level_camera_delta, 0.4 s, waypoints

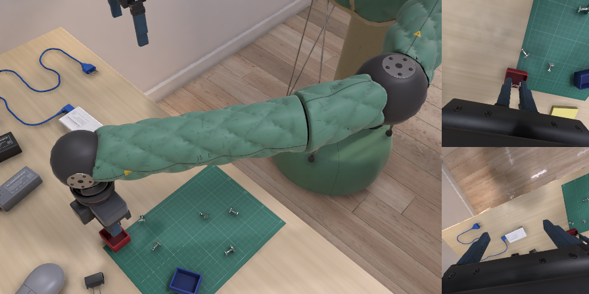R -189 487 715, 0 100 0, 57 0 -82, 110. L -209 692 366, 0 100 0, 70 0 -71, 17. Camera 744, 0 78 63, 100 0 0

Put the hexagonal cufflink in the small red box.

R500500500500500500500 L499521497500500500493
